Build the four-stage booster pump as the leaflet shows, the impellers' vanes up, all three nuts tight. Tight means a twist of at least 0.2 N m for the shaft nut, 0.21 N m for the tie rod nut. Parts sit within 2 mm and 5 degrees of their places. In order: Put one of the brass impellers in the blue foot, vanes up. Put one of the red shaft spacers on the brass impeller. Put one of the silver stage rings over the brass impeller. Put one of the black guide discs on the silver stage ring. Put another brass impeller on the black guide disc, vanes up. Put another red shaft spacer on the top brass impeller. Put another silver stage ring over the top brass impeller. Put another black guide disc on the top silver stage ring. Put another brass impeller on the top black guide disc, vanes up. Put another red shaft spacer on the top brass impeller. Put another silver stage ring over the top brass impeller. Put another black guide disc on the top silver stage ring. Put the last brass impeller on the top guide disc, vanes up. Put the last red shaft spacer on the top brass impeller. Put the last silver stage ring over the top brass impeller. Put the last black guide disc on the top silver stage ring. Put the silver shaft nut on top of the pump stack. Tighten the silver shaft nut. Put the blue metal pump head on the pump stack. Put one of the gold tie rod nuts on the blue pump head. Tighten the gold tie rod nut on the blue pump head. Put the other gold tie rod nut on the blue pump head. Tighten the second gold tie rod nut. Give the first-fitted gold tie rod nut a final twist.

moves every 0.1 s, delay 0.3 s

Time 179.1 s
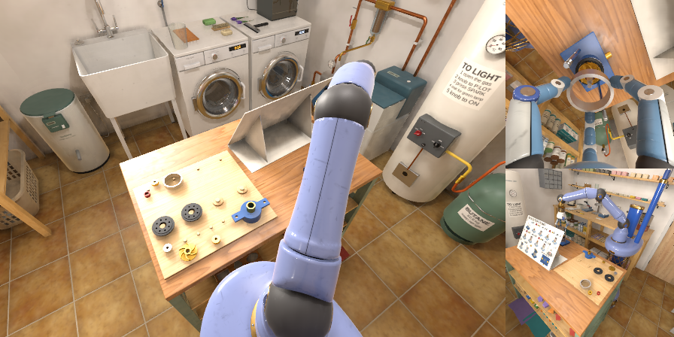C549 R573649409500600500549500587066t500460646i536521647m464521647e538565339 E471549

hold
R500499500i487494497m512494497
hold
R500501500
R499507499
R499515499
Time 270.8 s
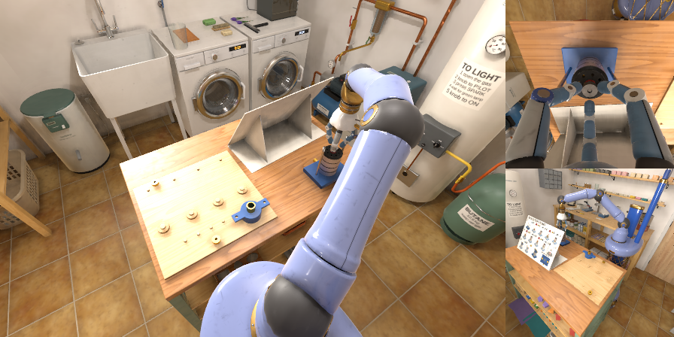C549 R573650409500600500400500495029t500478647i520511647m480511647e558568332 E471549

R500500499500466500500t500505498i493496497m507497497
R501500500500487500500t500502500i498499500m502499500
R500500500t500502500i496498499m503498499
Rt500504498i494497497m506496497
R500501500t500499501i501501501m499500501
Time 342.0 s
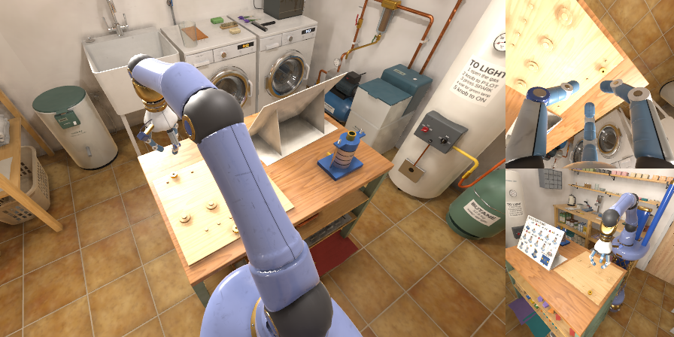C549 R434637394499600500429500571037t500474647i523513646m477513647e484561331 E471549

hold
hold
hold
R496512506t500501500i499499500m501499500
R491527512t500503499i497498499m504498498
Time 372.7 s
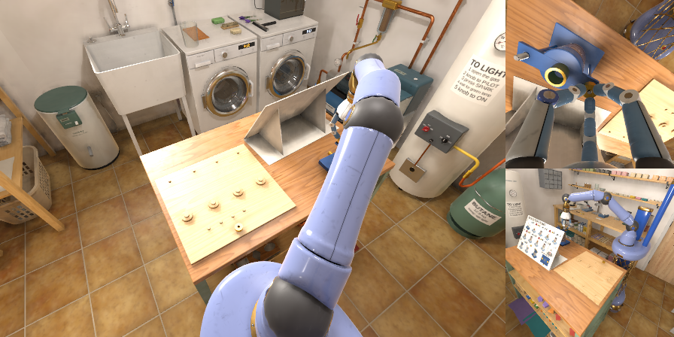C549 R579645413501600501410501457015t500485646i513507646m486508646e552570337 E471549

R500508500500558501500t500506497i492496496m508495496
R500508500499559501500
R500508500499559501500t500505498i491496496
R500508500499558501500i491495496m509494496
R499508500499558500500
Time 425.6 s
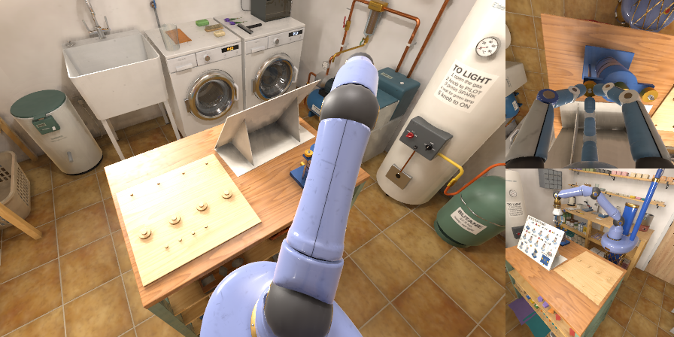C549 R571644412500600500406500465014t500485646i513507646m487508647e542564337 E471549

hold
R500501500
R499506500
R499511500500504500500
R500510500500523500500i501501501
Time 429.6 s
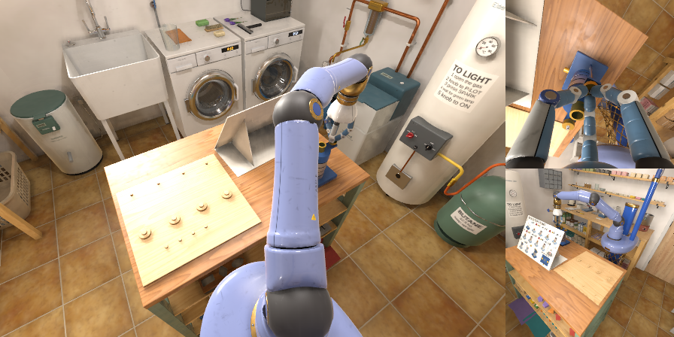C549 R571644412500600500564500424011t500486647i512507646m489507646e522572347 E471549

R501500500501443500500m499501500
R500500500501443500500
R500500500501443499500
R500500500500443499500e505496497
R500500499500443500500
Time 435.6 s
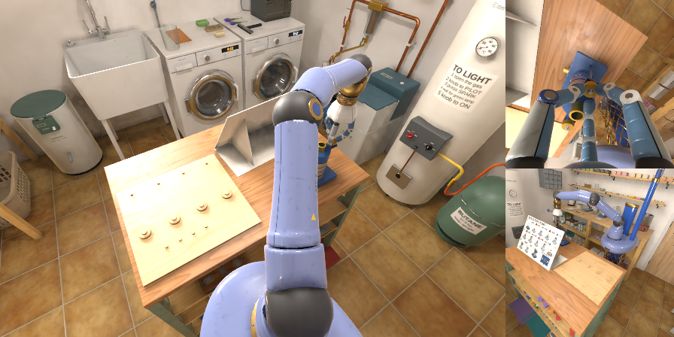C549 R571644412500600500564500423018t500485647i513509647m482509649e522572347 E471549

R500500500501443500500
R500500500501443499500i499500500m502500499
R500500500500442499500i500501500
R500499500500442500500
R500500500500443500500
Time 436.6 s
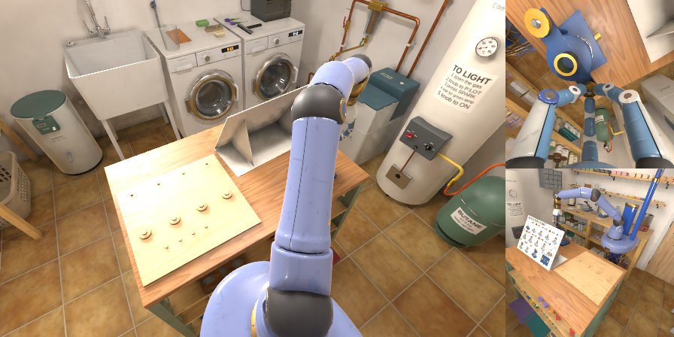C549 R571644412500600500535500594014t500485647i513508647m487508647e531567343 E471549

R500499500500442499500
R500500501500442499500
R500500500500443500500
R500500500500443500500
R500500500501443500500
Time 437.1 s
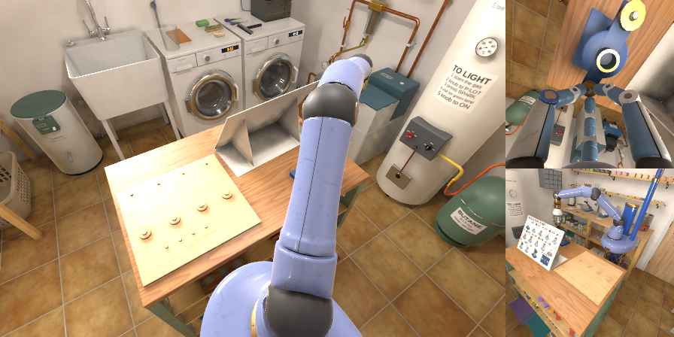C549 R571644412500600500437500577014t500485647i513508647m487508646e535565340 E471549

R500500499501443500500
R501500499500443500500
R501500500500446499500
R500500500501466500500
R499499500501487500500
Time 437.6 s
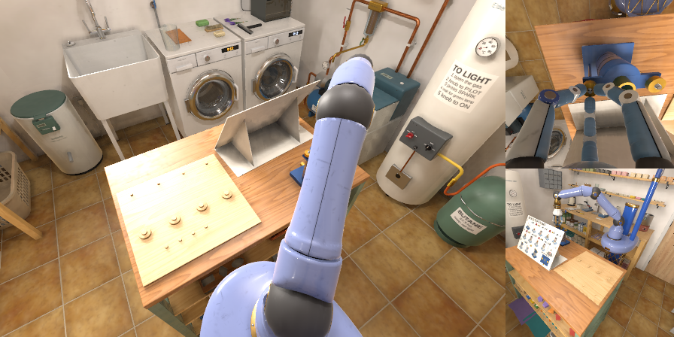C549 R571645412500600500401500485014t500485647i513508647m487508646e540564338 E471549

hold
R500500500
R501501500
R501506500
R500511500500504500500
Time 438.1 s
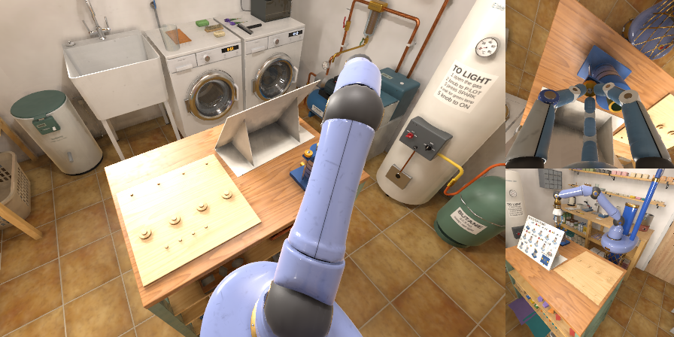C549 R571644412500600501416500446014t500485647i513508647m487508646e542564338 E471549

R500510500500523500500
R500509501499544501500i500500501
R500509501499555501500
R500509501499558501500
R500509501499559500500m501499501
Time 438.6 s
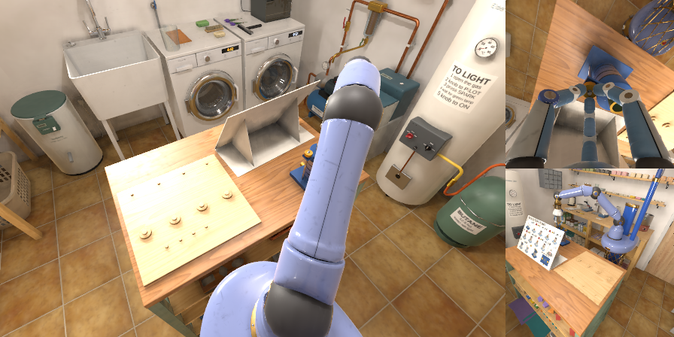C549 R571646412500600501406501466014t500485647i513507646m486508646e541564339 E471549

R500509501499559500500e486505507
R500510501499558501500t500499500
R500510501499558501500i500501502
R500510500499558501500
R499510500499558501500i499502502
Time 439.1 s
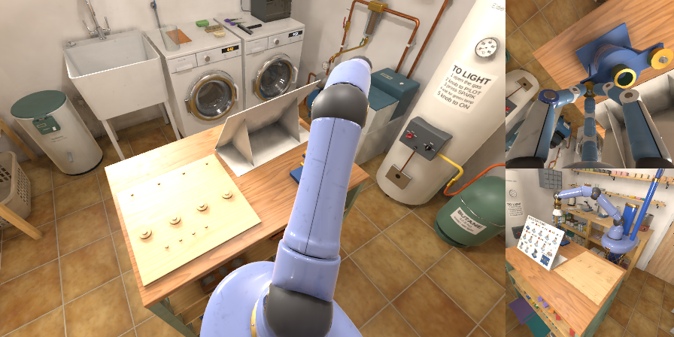C549 R571645412500600501423500563014t500485647i514507646m487508646e535565341 E471549

R499510500498559501500t500501500
R499510500498559501500
R499510500498558501500i500503501
R499511500499558501500
R499511501499558501500e487510508
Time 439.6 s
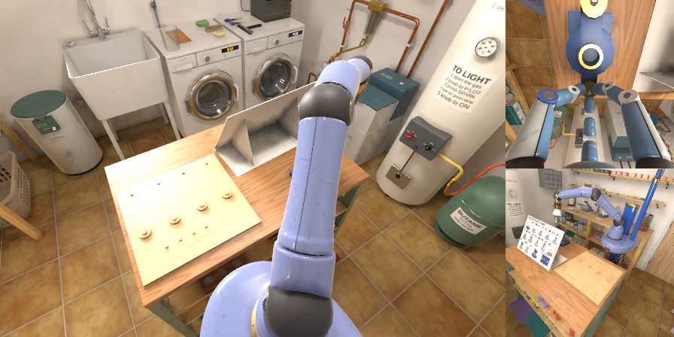C549 R571645412500600501516499599014t500485646i513506647m487507647e530567343 E471549

R499511501498558501500i499504501e488511509
R499511501498558501500m501500501e490510508
R499511501499559501500e491509507
R499511501499559501500
R498511501499558501500
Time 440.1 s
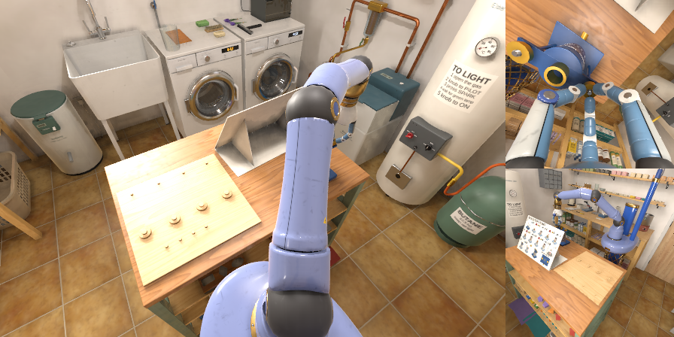C549 R571645412500600501593499537014t500485646i513506646m487508646e525570346 E471549

R499511501499558501500i499505502
R499511501499558501500m500499501
R499511501499559501500t500500501
R499511501499559501500i498505501
R499512501499558502500e492513507
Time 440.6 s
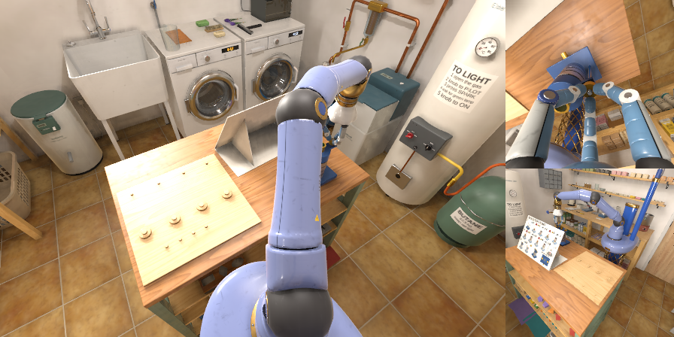C549 R571645412501600501578500438014t500485646i514507647m487508646e521573348 E471549

R499512501499554502500i498506501
R499512501499535501500
R499512501499514500500t500499500
Ri497506501
Rm499498501
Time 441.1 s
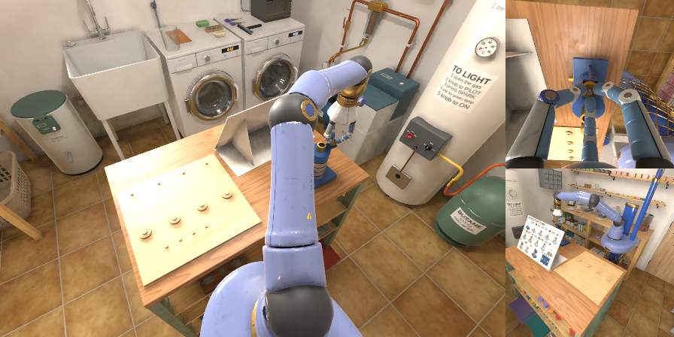C549 R571645412500600501492501400014t500486647i514507647m487508647e519576350 E471549

R499510501t500496500i499508501m497500501
R499504501t500490500i505511501m491503501
R499498501500498501500t500486500i509512501m488505501
R500495501500482500500t500488501i509508500m487506501
R500495500501465500500t500497500i505499499m496503499
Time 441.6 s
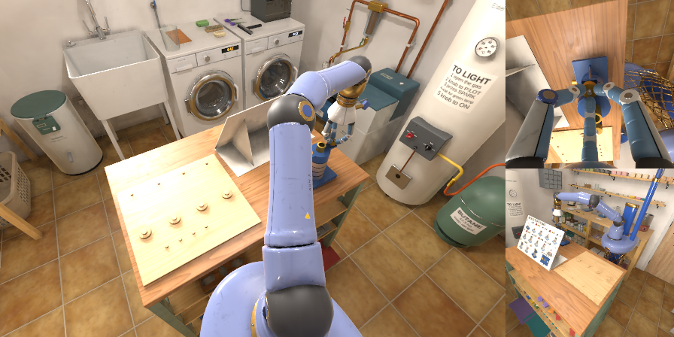C549 R571645412500600500486500401020t500482646i514513647m486508646e518576350 E471549

R500499500501456500500t500502500i501495499m501501499
R500500500500454500500t500504500i500494500
R500500500500454500500
R500500500501454500500t500501500
R500500500501454499500e502495497
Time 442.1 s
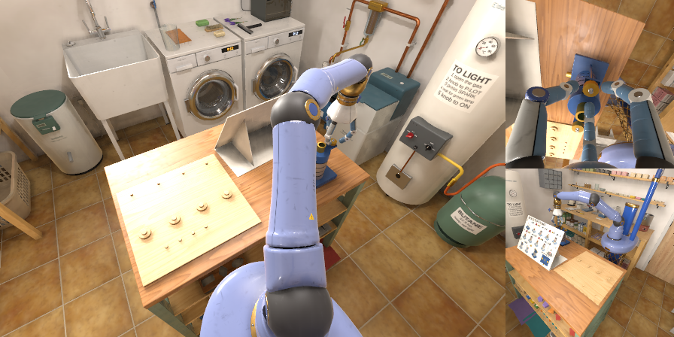C549 R571644412500600500544500410036t500474647i522514647m477513646e520574348 E471549

R500499499500454499500
R500500500500454500500
R501501500500457500500
R501505500500473500500
R500509500500490500500
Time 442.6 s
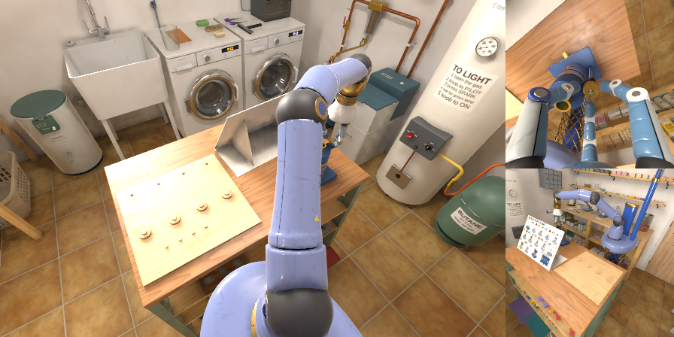C549 R571644412500600500596500472035t500475647i522513647m478513646e523571346 E471549

R500511500
R500510500
hold
R500502500
hold
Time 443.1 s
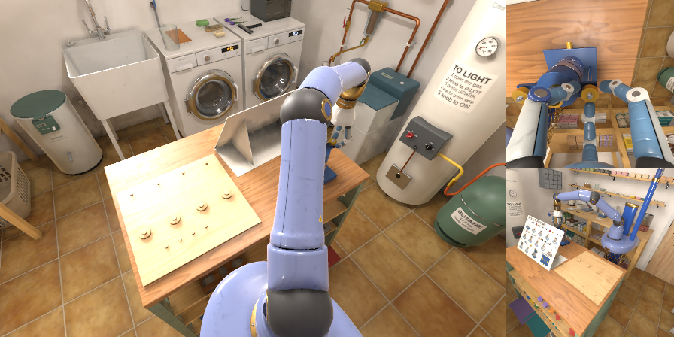C549 R571648412500600500600500496035t500475647i522513647m478513646e524571347 E471549

hold
R500501499t500503500i496497499m503498500
R501501499t500504500i495497499m504498500
Rt500504500i495497499m504498500
Rt500504500i496498500m504498500
Rt500504500i496498500m504498500
Rt500504500i501501500m504497500
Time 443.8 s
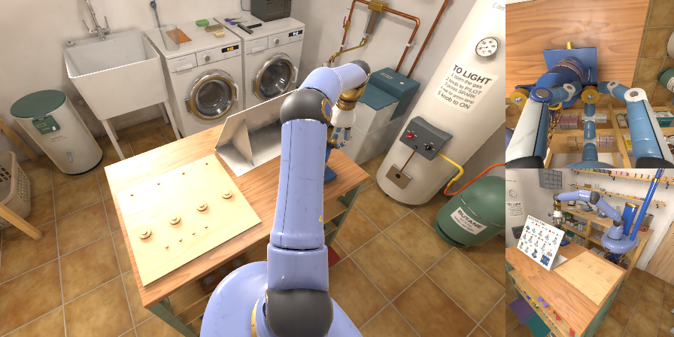C549 R571648412500600500600500496027t500479646i518510646m481511646e524571347 E471549

Rt500507497i490494495m510494495
R500501500500501500500t500515493i480488488m519489488
R500501500500504500500t500521488i472484481m527485481
R500501500500508500500m526486482
Rt500514493i479489488m518490489
Rt500513494i480489489m517490490
R501500500500501500500t500515493i477488486m520489488
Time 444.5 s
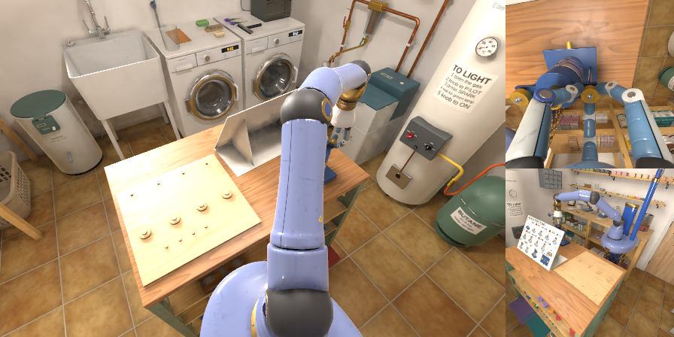C549 R571648411500600500600500492020t500482646i517509646m485509646e524571347 E471549

Rt500517491i475487484m522487486
R501500500500502500500t500519489i472485481m524486483
R500500500500508500500
R500500500500515500500
R500500500500518500500m524487484
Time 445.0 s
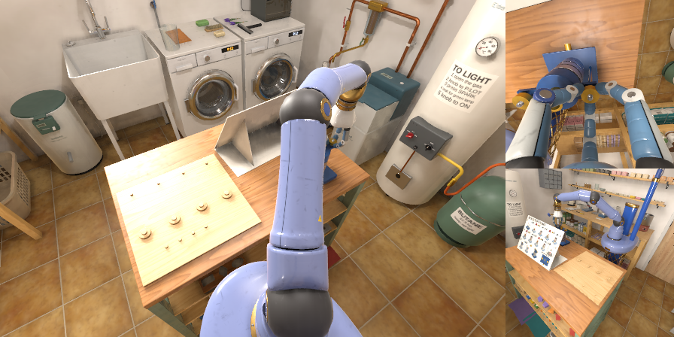C549 R571648411500600500599500488020t500482646i517509646m485509646e524571347 E471549

R500500501500519500500
R500500501500520500500i471488482m523484484
R500500501500520500500
R500501500500520500500t500517492i474493485m520482486e495505503
R500501499500519500500t500514494i476497488m515483489
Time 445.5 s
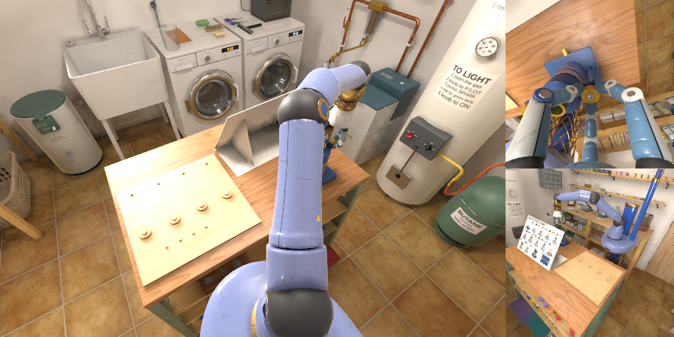C549 R571648411500600500592500461021t500482645i518506646m486512645e523572347 E471549

R500500499500519500500t500516492i473497486m517480486
R500500499500520500500t500518490i470496483m518476484
R500501499500520500500t501519490i469497483m518474483
R499500499500518501500t501519490m517473483
R499500499500512501500t501519490i470499483m516471483
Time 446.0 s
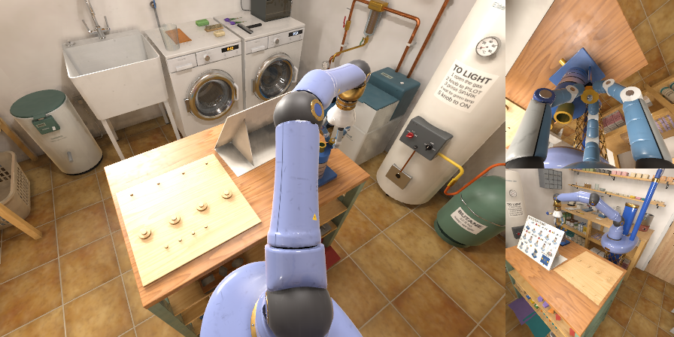C549 R571648411500600500573500432020t500482645i517503645m488515645e521574348 E471549

Rt501519490i469499483
hold
Rt501519490i469500483m517472483
R500500500
hold
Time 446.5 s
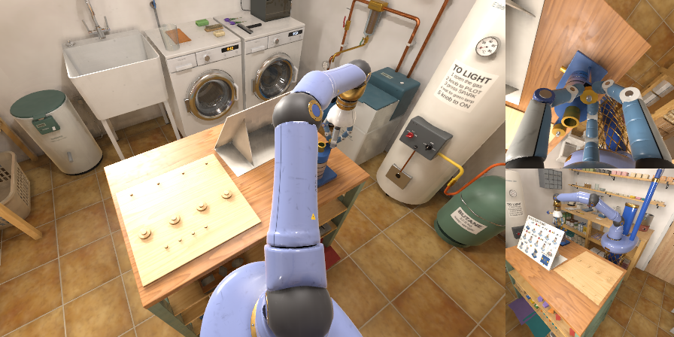C549 R571648412500600500557500418019t500482645i516504645m487513645e521575349 E471549

R499500499
hold
R498500499t501517491i475498486m519478485
Rt500507497i490498496m509491496
R497500498t500499500i500499500m501501500
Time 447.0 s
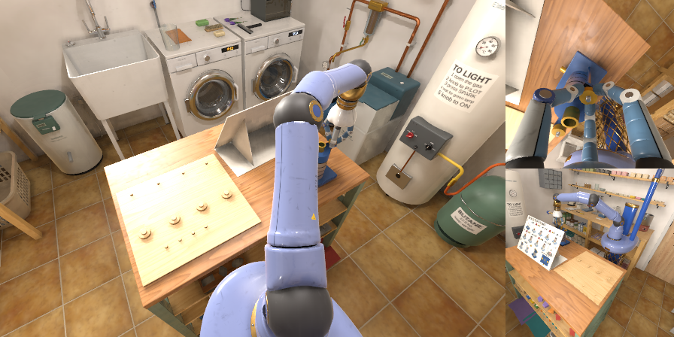C549 R572648412500600500557500418019t500482645i514507645m483510646e521575349 E471549

R497501498t500499500i501500500m500501500
Rt500499500i500501500m499501500
Rt500499499i500502499m497501500
Rt500498499i500502499m496502500
Rm495502501
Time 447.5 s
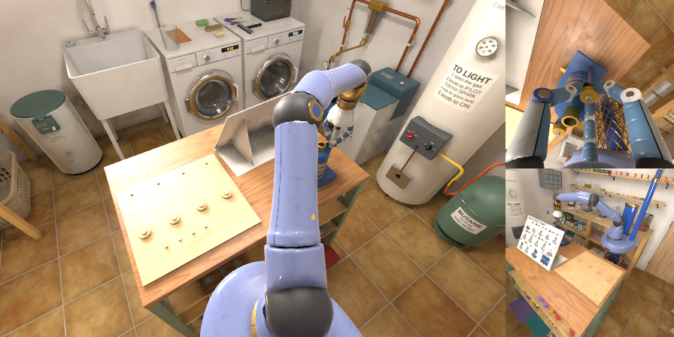C549 R571648411500600500557500418024t500479646i517507646m483511646e521575349 E471549

Rt500499500i499502499m495502501
hold
R500500500500499500500i498501499m496502501
R500500500501486500500t500501500
R500500500501470500500m497501501
R500500500500461499500i498499499
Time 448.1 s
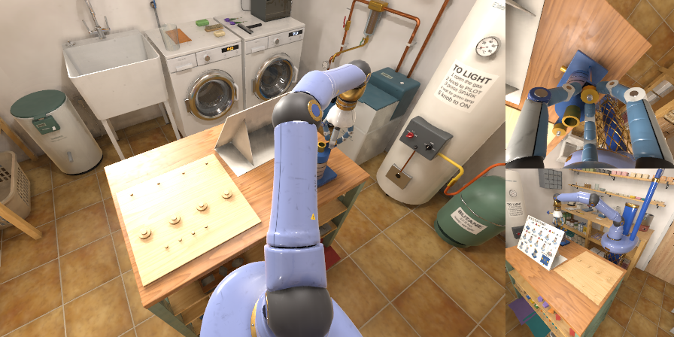C549 R571648411500600500557500418029t500477645i519509645m480512645e521575349 E471549

R500500500500458499500
R500500500501458500500m502500500
R500499499501459500500i499498500m503499500
R500500499500472500500
R500500500500488500500i499497500
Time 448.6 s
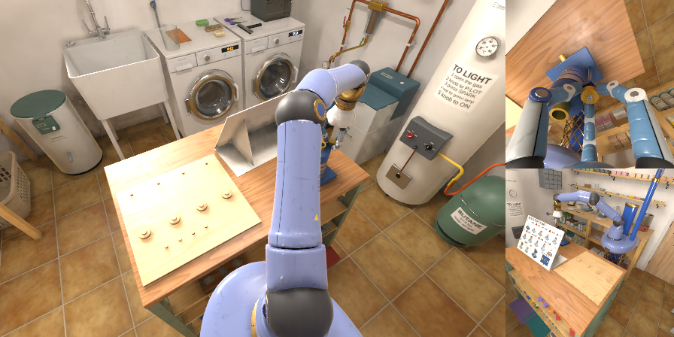C549 R571648411500600500593500464030t500478645i517510645m477513646e523572347 E471549

hold
hold
R500499500t500501501i501502501m503498500
R500497500t500502501
Rm503498500
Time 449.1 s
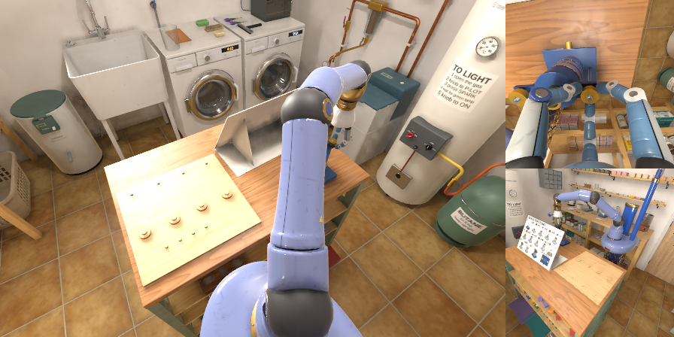C549 R571648411500600500600500496028t500478645i518509646m480512646e524571346 E471549

Rt500499500m503498500
Rt500499500i501501500m504498500
Rt500503499i496498499m503498499
Rt500510497i488494495m510494495
R499500500500501500500t500512495i486492493m513492492
R500500500500505500500t500513495i485491492m516491491
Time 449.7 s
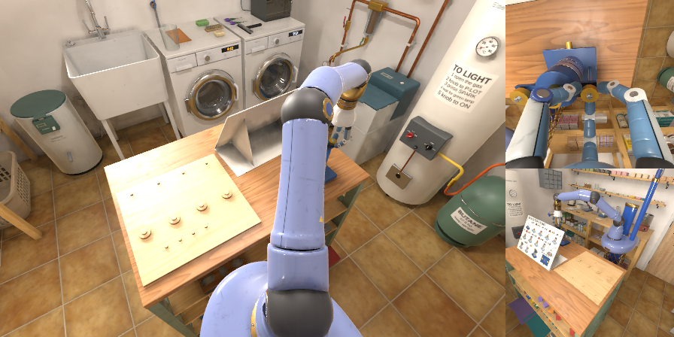C549 R571648411500600500600500496025t500478646i519510646m483510647e524571346 E471549

R500500500500508500500t500514493i483490490m518489489
Rt500515493i481490489m519488488
R500500500500502500500
hold
R500499500i481491489
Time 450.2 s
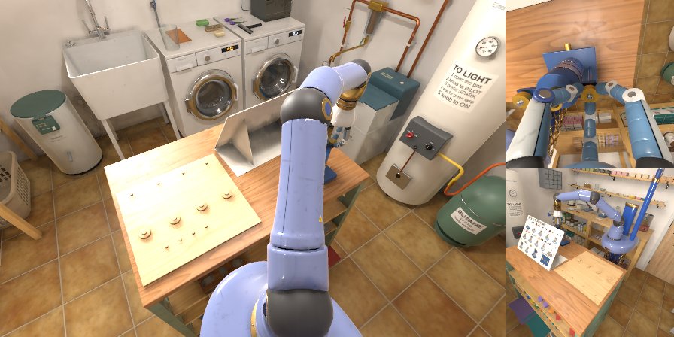C549 R571648411500600500599500488021t500481646i516508645m485510646e524571346 E471549

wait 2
R500499500500506500500t500515493i480492490
R500499500500511500500
R500499500500513500500
R500500500500513500500t500517492i477492487m521484486
R500500500500513500500t500519490i474491484m523482483
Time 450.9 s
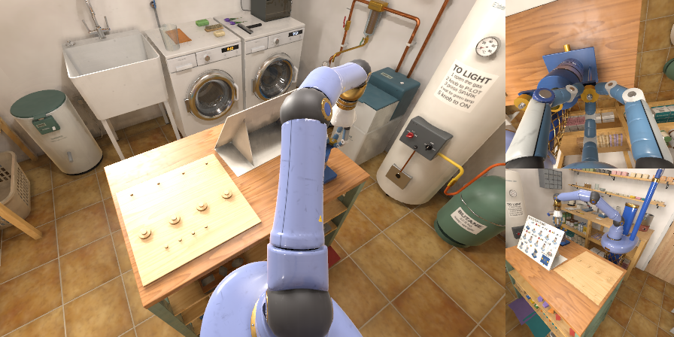C549 R571648411500600500598500480021t500482646i517508645m485511646e524571346 E471549

R500499500500514500500t500520489i471491482m525479481
R500499499500514500500
R500499499500514500500i470494482m523477480
R500499500500513500500
R500499500500513500500i469496482m522476481
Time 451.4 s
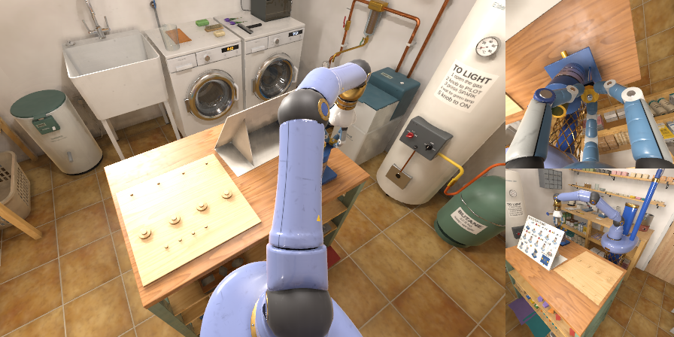C549 R571648411500600501591500458020t500482645i517505645m487513645e523572347 E471549

R500499499500510500500e496504503
R500499499500507500500i468497482m521475481
R500499500500505500500
R500499499500505500500i468499483m520474481
R499499499500505500500
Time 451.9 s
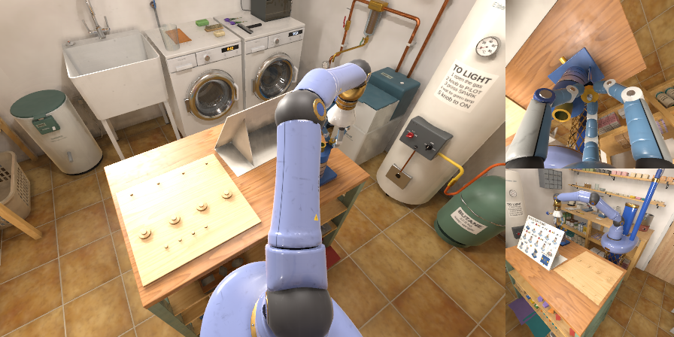C549 R571648411500600501581500441020t500483645i517505645m487513645e521573348 E471549

R499499499500505500500
R499499499500505500500
R499499499500505500500i468499483m521474481
R499499499500505500500
R499500499500505500500
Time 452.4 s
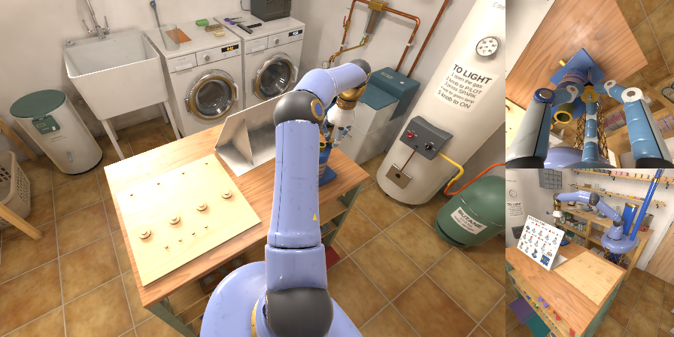C549 R571648412500600501576500435020t500482645i516506645m486512646e521573348 E471549

R499500499500505500500
R499499500500506500500t500522488i482485487m521474480
R500500501500509500500t500523487i499481495m521479482
R504499500499512500500t500519490i502486499m525498486
R505499498500513500500m520503491
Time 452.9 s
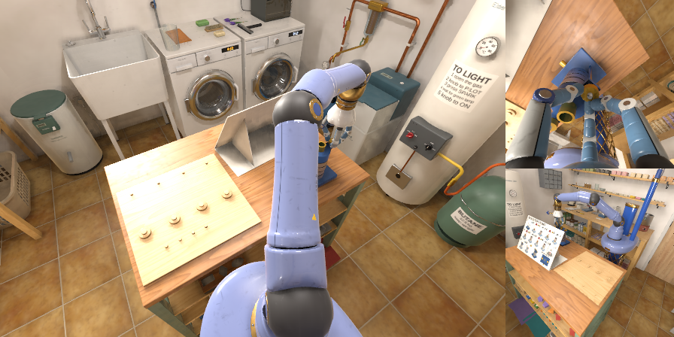C549 R570648412500600501570501429012t500486644i489509633m487495641e521573348 E471549

R505500499500512500500t500519490i501489499
R505501499500508500500t500520489i499488498m521501489
Rt500521488i497487496m523500488
Rt500522488i496486496m524499487
Rt500523487i495486495m525499486
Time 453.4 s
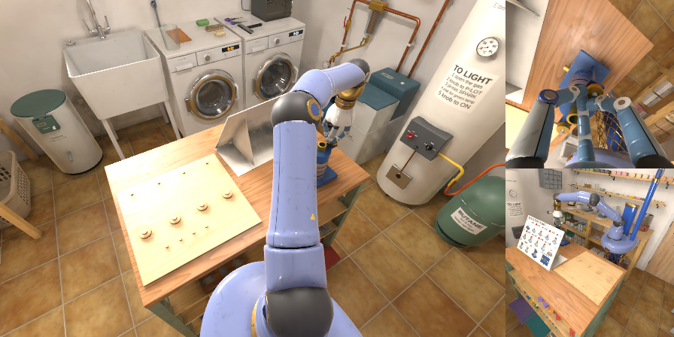C549 R570647412499600501555501417007t500488645i490506634m492491639e520574348 E471549

R501500500500500500500t500524487i495485494m525499485
Rt500524486i495485493
Rm526498483
Rt500523485i494485492m527498483
R501500500500500500500
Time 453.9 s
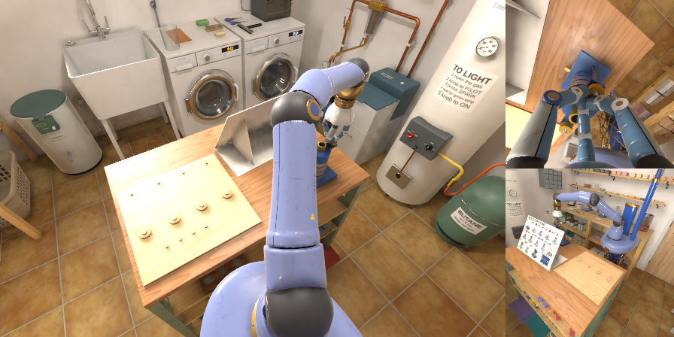C549 R569647412499600501555501417006t500491646i489506636m492491642e520574348 E471549

hold
R501500499t500523485
hold
R500500500
Rm529497482
hold
Ri494485491
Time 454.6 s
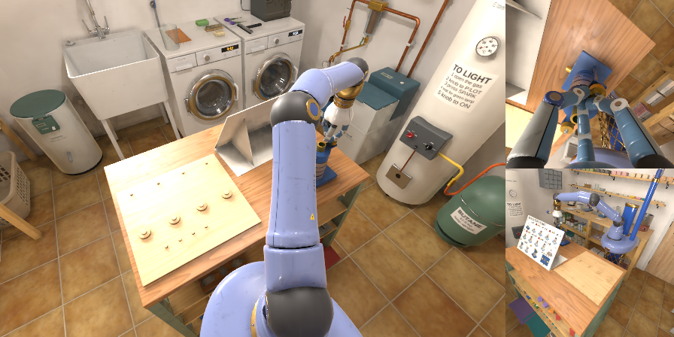C549 R569647413499600501555502416006t500492646i489505636m491491642e520574348 E471549

hold
R503500498t500519488i495488493m526497484
R507502496499500499500t500506494i506495501m514503493
R509503495t500490499i523505508m496513501
R508502496t500484500i530509510m487519504
R506502499t500487501i531509511
Rt500491501i532509510m489514504
Rt500498501i532509510m496508502
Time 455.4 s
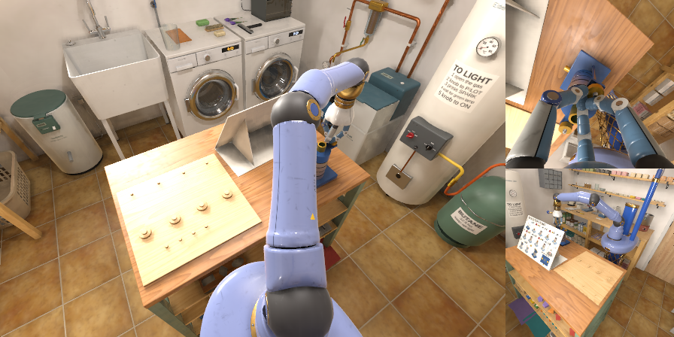C549 R570647412500600500555500417009t500485646i493507636m489495641e521574349 E471549

Ri533508510m500504501
Rt500501500i531509510
Ri531509510
R501506501500492500500i513504505
R500500500501476500500i490497499
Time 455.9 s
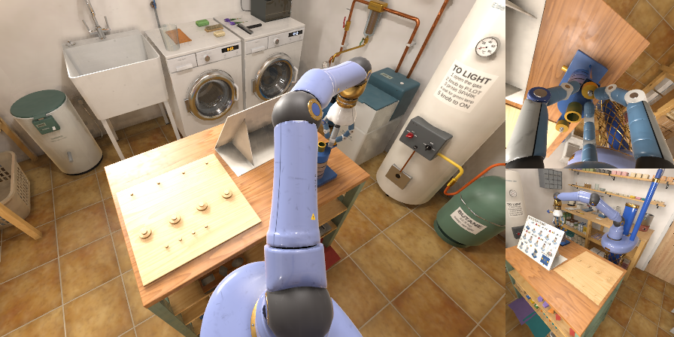C549 R571646412500600501555500416029t500475647i514510641m478513647e521574349 E471549

R500499500501463500500i483495497
R500499500500458500500
R500499500500457500500
R500499500500456500500i497499499
R500500500500465500500
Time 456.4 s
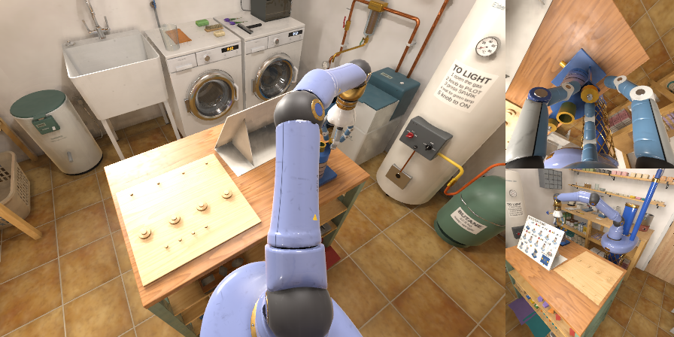C549 R571648412500600501582500443037t500475647i526514648m478513647e522572347 E471549

R500500500501481500500
hold
R499499500500500500500
hold
R500500500
